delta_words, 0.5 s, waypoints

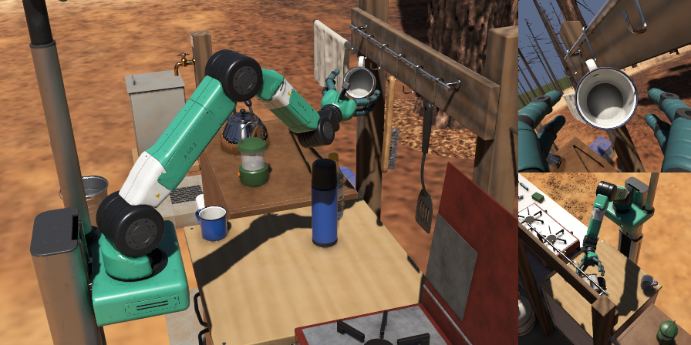R 231 605 1703, 49 -14 86, 83 38 -41, 110, tips 19 -63 146, 18 63 147, -18 63 147, -18 -62 146. Camera 1072, -2 45 89, 100 5 0

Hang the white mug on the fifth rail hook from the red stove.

R left 69 down 6 near 52 tipleft 1 close 1t500500500i500500500m500500500r500500500
